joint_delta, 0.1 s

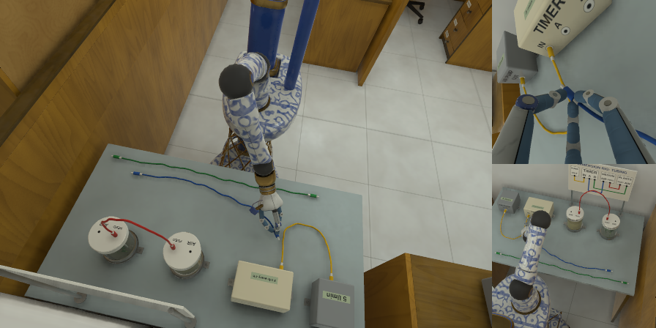R joints 8 52 27 122 2 -32 150, 565 190 59, 61 36 -71, -62 -35 -70, 11, tips 0 -21 146, 10 3 147, -9 3 146. Torso joints 571. Base. Camera 951 82 1102, -52 -4 -85, -19 98 7

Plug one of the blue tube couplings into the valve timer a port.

R425493463467657485492489t500500500i489500496m511497494
